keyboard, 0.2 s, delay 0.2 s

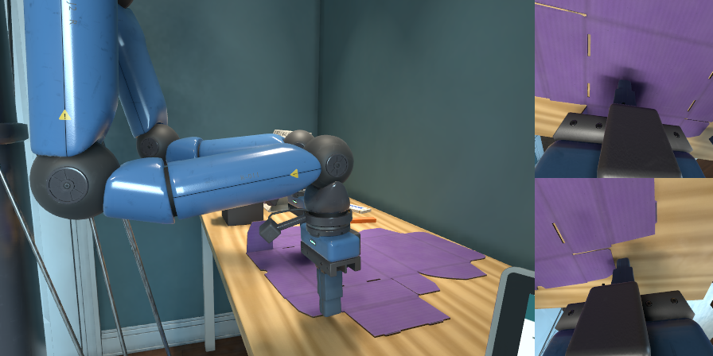R 96 281 516, 6 100 4, 34 1 -94, 0. L 98 281 786, 13 99 5, 35 0 -94, 0. Base. Camera 309, 0 16 99, 100 0 0

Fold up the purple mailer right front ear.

L> f3 z39
